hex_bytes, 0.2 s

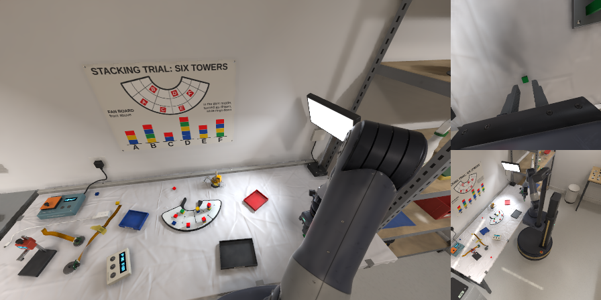R 345 704 363, 0 100 1, 97 -1 24, 28. Base. Head -8 38. Camera 758, 0 62 79, 100 0 0

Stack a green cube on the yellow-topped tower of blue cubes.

7F97F187D800800800BF9800800800800800
